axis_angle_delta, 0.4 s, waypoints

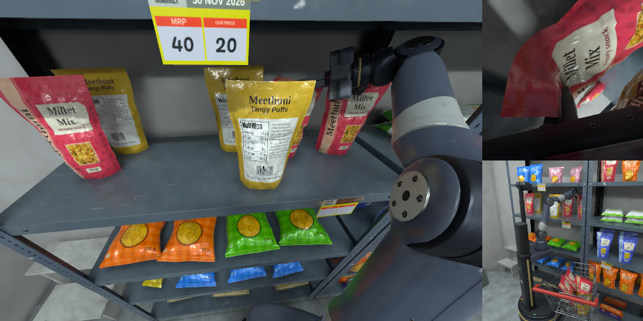R 543 123 1507, 26 92 -30, -44 -17 -88, 2. Base. Head 13 38. Camera 26 174 1616, 77 18 -61, 23 -97 0

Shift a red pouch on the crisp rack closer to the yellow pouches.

position: 0.0 0.0 -1.0; rotation: 0.83 0.52 -0.22 0.4; gripper: 0.0
base: 0.0 0.0 0.0
head: -0.1 0.0
